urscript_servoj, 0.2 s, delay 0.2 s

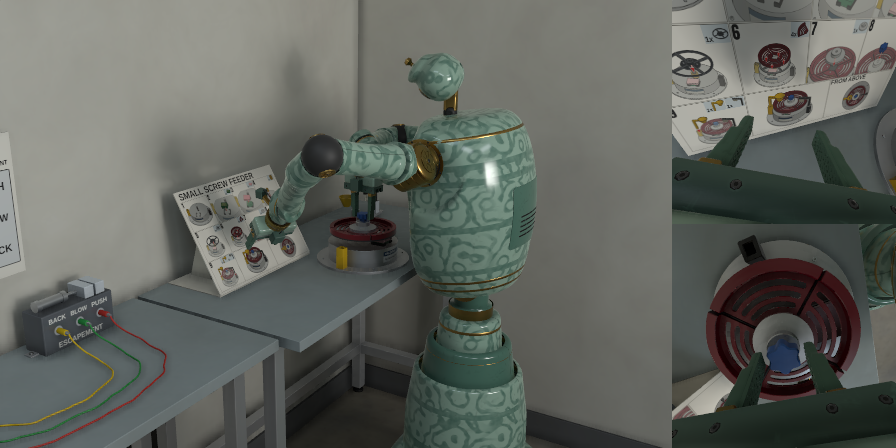R joints 92 12 -85 116 -135 118 160, 354 8 142, 0 1 -100, -99 12 0, 47. L joints -15 109 -6 126 36 -16 -115, 478 340 124, 65 -33 -68, -45 -89 -1, 70. Torso joints 283. Base. Camera -765 1918 784, 51 -81 -29, -84 -54 0
servoj([1.6053, 0.2141, -1.4862, 2.0203, -2.3595, 2.0548, 2.7950]) # right
rq_move(147) # right
servoj([-0.2683, 1.8949, -0.1074, 2.2057, 0.6312, -0.2720, -2.0006]) # left
rq_move(92) # left
set_torso([0.283])
set_base([0.000, 0.000, 0.0000])

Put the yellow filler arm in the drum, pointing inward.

servoj([1.7134, 0.2239, -1.5818, 2.0233, -2.2098, 1.8904, 2.0712]) # right
set_base([0.000, 0.000, 0.0003])
